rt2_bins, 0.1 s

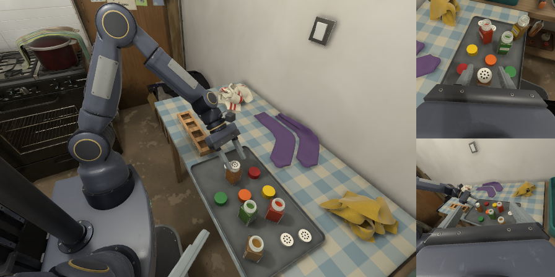R 319 -264 1167, 71 64 -28, 60 -77 -24, 110. L 488 58 944, 28 -68 -68, -94 -34 -4, 57. Base. Camera 264 -300 1453, 23 67 -70, 95 -32 1

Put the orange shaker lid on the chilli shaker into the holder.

0 128 128 128 128 128 128 0 129 118 129 155 123 104 124 128 128 128
